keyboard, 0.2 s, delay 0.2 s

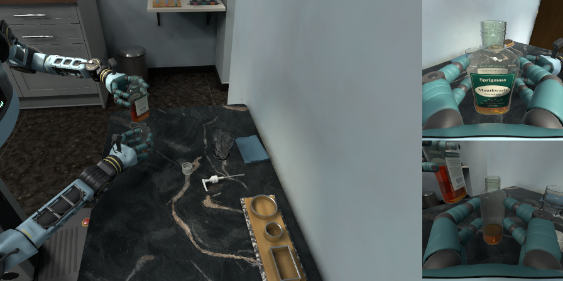R -203 614 712, 46 4 89, 89 0 -46, 30, tips 19 -23 131, 19 24 131, -19 23 131, -19 -23 131. L -244 534 852, 79 10 -61, -61 0 -79, 66, tips 19 41 131, 19 -41 131, -19 -41 131, -19 41 131. Base. Camera 717, 2 65 76, 100 -3 0

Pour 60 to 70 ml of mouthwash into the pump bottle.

R> d2 f1 s2 x15 L> d2 f1 s2 x15 B 30 -24 -4.7
